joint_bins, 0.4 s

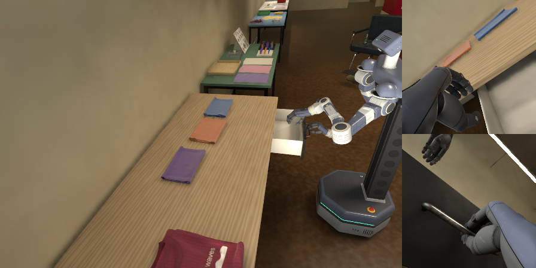R joints -22 -21 -11 72 -150 -68 151, 400 -102 707, 96 1 -28, 28 1 96, 0, tips 16 42 123, 22 50 124, 6 46 123, -13 50 121, -27 57 109. L joints 41 74 -95 116 18 -79 80, 520 104 882, 34 -1 -94, -94 0 -34, 39, tips 15 -20 124, 21 -74 126, 4 -74 125, -12 -75 122, -27 -77 109. Torso joints 480. Base. Camera 584 1703 1801, 30 -79 -54, -95 -31 -9

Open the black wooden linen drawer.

124 126 129 130 130 127 127 0 128 128 128 128 128 128 128 128 128 128 128 128 128 128 128 128 128 129 128 129 128 128 105 128 128 128 128 128 128 128 128 128 128 128 128 128 128 128 127 128 128 128
